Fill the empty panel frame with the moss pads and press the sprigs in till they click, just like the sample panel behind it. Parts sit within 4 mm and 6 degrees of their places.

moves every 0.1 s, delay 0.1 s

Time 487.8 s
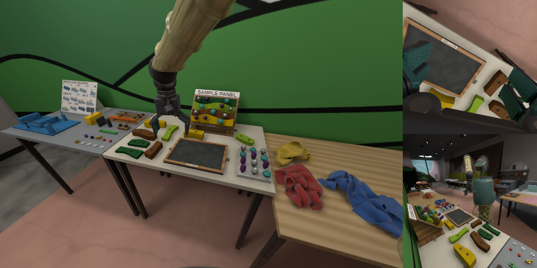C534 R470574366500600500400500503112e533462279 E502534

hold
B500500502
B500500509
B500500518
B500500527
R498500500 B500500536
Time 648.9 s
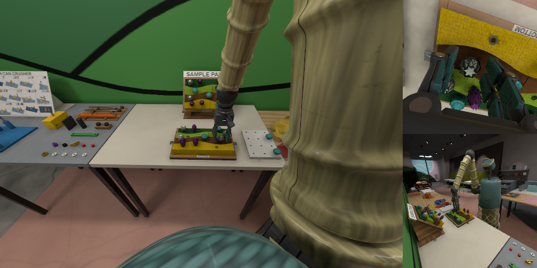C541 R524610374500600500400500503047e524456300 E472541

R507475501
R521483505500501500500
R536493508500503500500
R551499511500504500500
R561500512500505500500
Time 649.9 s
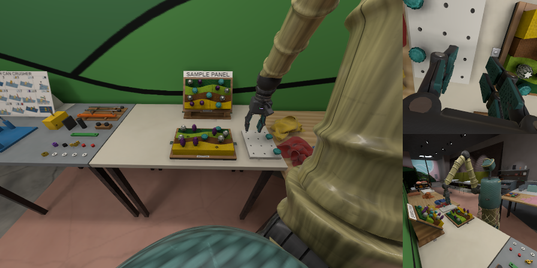C541 R571602383499600500401499517047e553456305 E472541

R556521511500504498500
R540527508500503498500
R524528504
R511525502
R503521500
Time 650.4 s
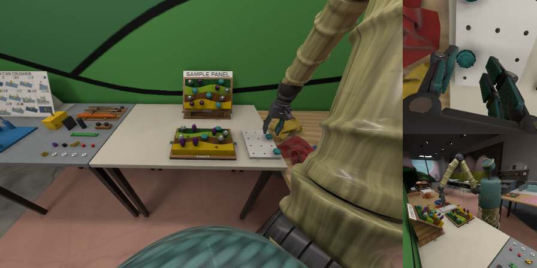C541 R594615387500600500403500523047e565464318 E472541

R499516499
R499511500
R499506500
hold
hold
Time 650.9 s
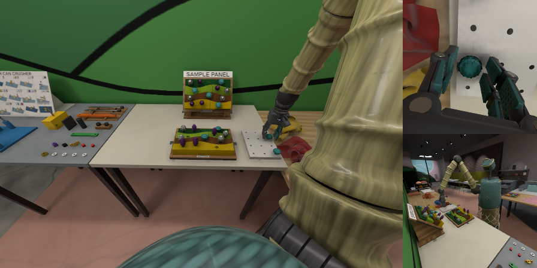C541 R594622387500600500403500523047e566466322 E472541

hold
hold
R500500500500500500475
hold
hold
hold
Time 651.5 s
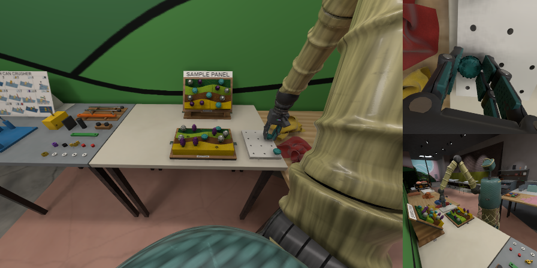C541 R594622387501600500403500523033e566466322 E472541

R500498499
R499492499
R497484499
R489471496
R479461493
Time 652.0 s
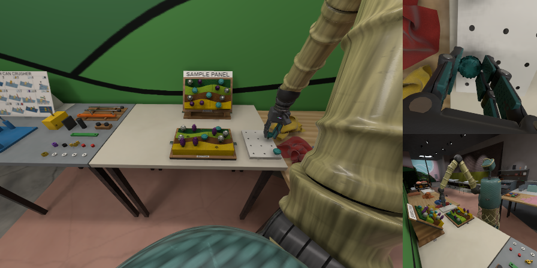C541 R592615387500600500403500523033e563463316 E472541

R464463487
R451474483
R445488482
R443496481
R442500481e465494482
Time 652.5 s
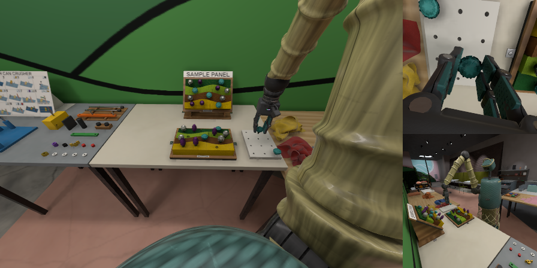C541 R567603378501600500403501523033e544455301 E472541

R441500480e466496482
R441500480e468496481
R442500481e469497480
R443501481e470499480
R444501481500501502500e472500480
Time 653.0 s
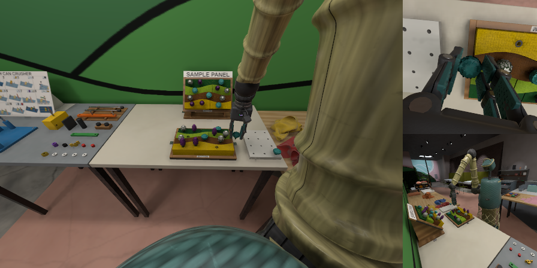C541 R535603368501600501403501523033e523454291 E472541

R452505484
R464508488
R479508493
R490505497
hold
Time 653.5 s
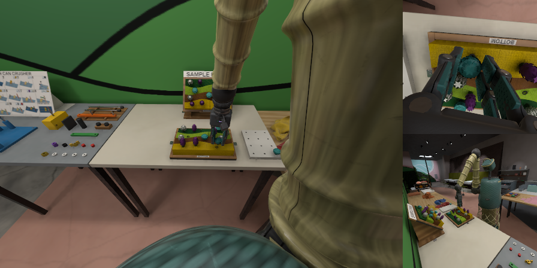C541 R518606363500600501403500524033e515454287 E472541

hold
hold
R500501500
R499503499500499500500
R499505499
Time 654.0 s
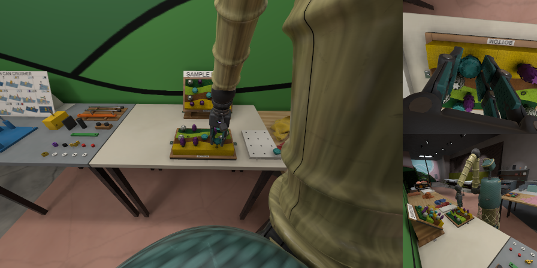C541 R518607363500600501403499523033e515455288 E472541

R500506500
R500505500
R499505500
R499505500
R500505500
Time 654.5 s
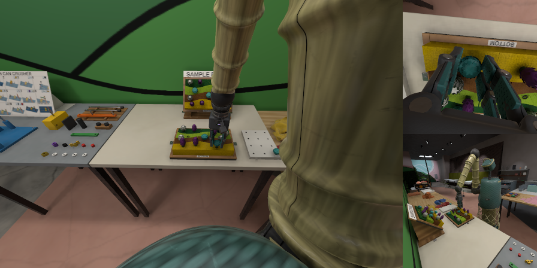C541 R518610363500600501403499523033e515455291 E472541

R500505500
R500505499
R500504499
hold
hold
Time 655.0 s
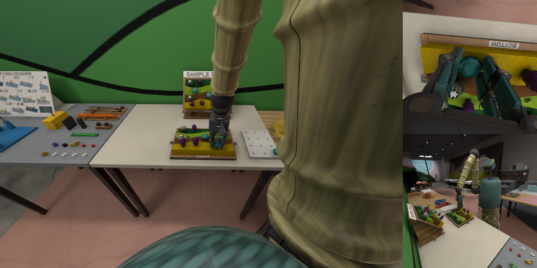C541 R518612363500600500403500523033e515456293 E472541

R500500500
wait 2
R499499500500500500514
R499498500
R500498500
R500497500
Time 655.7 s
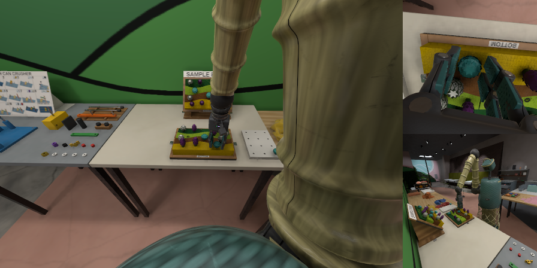C541 R518611363500600500403500523047e515456292 E472541

R500492500
R501485500
R508477499
R518474499
R535483499
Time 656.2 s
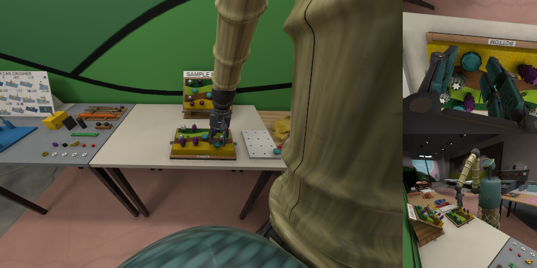C541 R521603363500600501403500523047e518453284 E472541

R549494498
R559500498
R564500498e525498507
R565500498e519500508
R564500498e519501510
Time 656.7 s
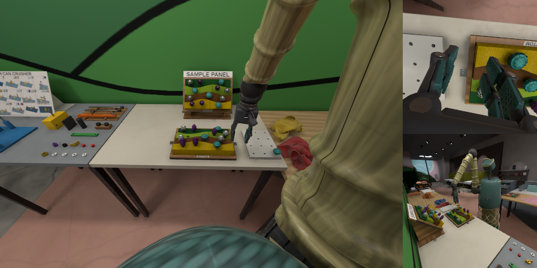C541 R550600362499600500403499523047e534451286 E472541

R565503498e513503516
R566508498e501506527
R561517498e495512541
R554526499e504514546
R539530499e517513539
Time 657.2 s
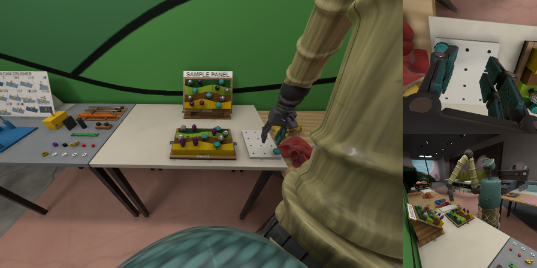C541 R584605360499600500403499523047e541455301 E472541

R525529499e522511530
R511524499e517509522
R502520499e512508517
R499516499e507506513
R500511500
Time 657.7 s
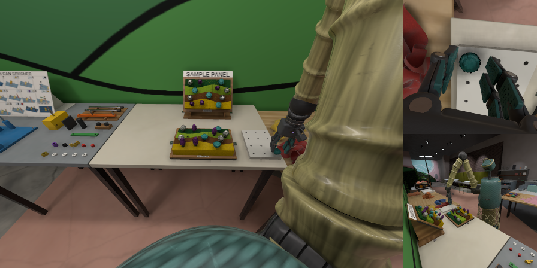C541 R593619360500600500403500523047e551460313 E472541

R500506500
R499502500
hold
hold
hold
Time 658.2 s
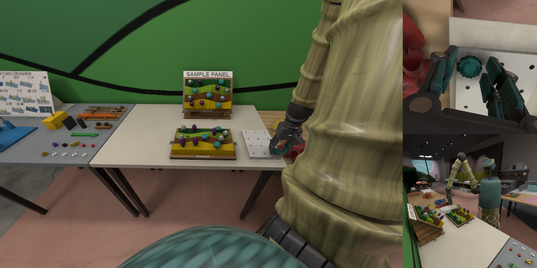C541 R593622360500600500403500523047e551460314 E472541

R500500499500500500475
hold
hold
hold
R499495500
R499487500
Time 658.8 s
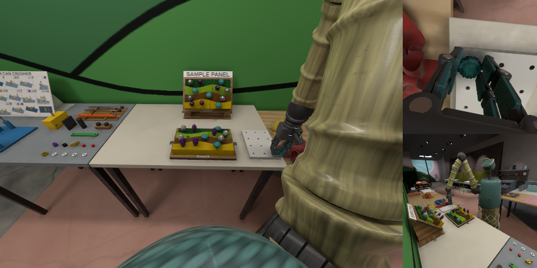C541 R593622360500600500403500523033e551460314 E472541

R494472501
R485455503
R470448507
R453451511
R443464514e430502475
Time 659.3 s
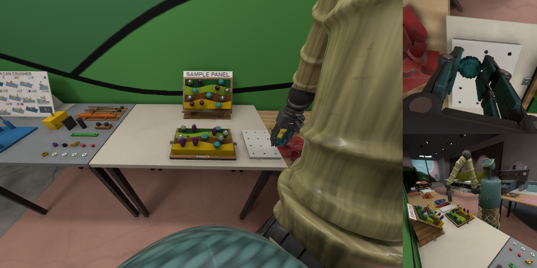C541 R584601362501600501403501523033e529454297 E472541

R438481515e430510487
R435493517e445512490
R436499516e460510490
R437500516e472507489
R435501515e482503489
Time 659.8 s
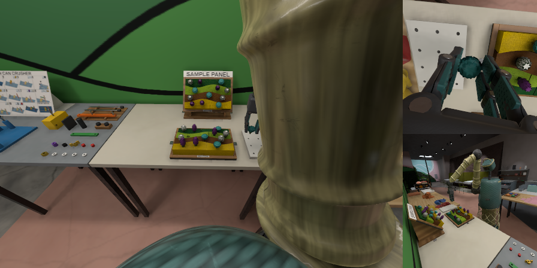C541 R550593371501600500403501523033e500460290 E472541

R435501516e496499490
R436500516e507496494
R436502516e503498500
R435506516e499501506
R434516516e495506515
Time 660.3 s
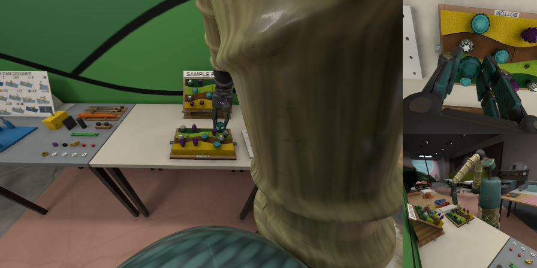C541 R515594379501600500403501523033e496461288 E472541

R435528516e492511525
R441534515e494512531
R451533512e495512530
R465524508e494511522
R481513504e496507512
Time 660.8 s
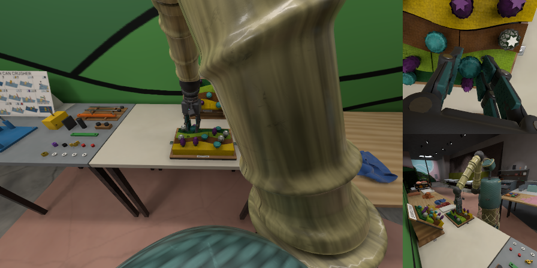C541 R485609387501600500403501523033e490468301 E472541

R492505502e500502505
R498502500e501500502
Re501500501
hold
hold
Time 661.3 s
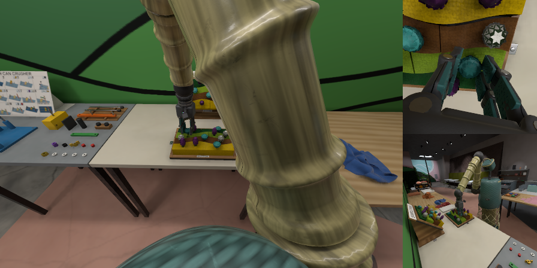C541 R481611388500600500403500523033e490469302 E472541

R500501500
R499503500
R499505500
R500505500
R500505500
R500505500
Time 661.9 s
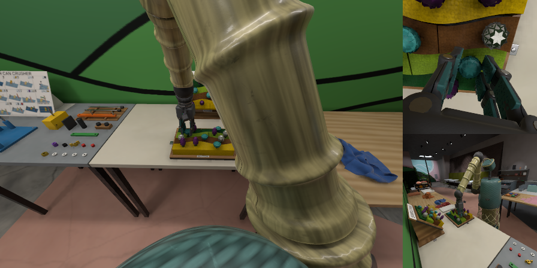C541 R481613388500600500403500523033e489470304 E472541

R500505500501501500500
R500505500
R500505499500500500500
R500506499
R500505500
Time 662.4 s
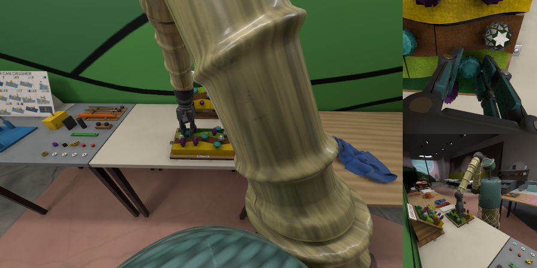C541 R481616388500600501403500524033e489470306 E472541

hold
R500502500
R500501500
R500500500
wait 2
R499499500500500499514
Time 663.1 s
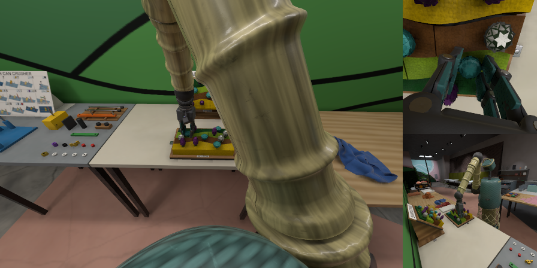C541 R481616388499600501403499524033e489470306 E472541

R500499500500500499510
R500498500
R500497499
R500492499
R501484499
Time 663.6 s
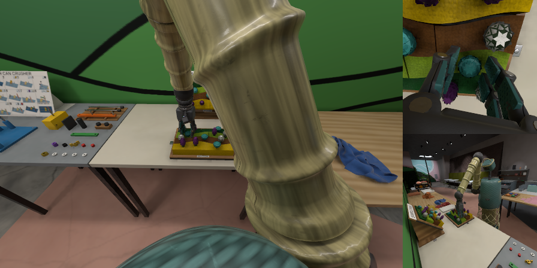C541 R481615388500600501403500524043e489470304 E472541

R506467499
R515451498
R531442494
R546441491
R556451490e535478469
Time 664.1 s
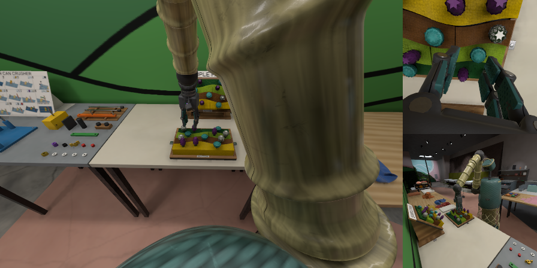C541 R491592386500600501403500524043e500459288 E472541

R559464489e533483476
R552481490e528488486
R540492493e520493494
R524499496e511497498
R511500498e503500500
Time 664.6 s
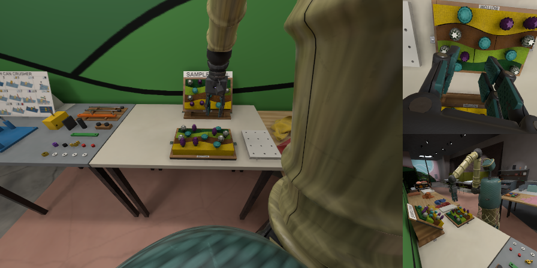C541 R517579381499600501403499524043e514453281 E472541

Re498501500
hold
hold
hold
hold
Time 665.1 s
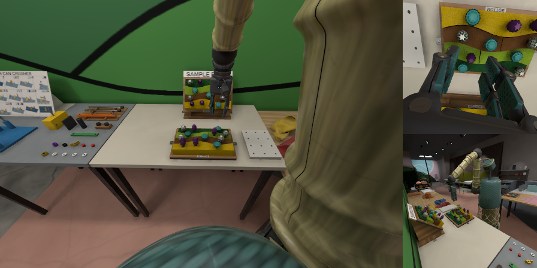C541 R519579381500600501403500524043e514453281 E472541

hold
hold
hold
hold
hold
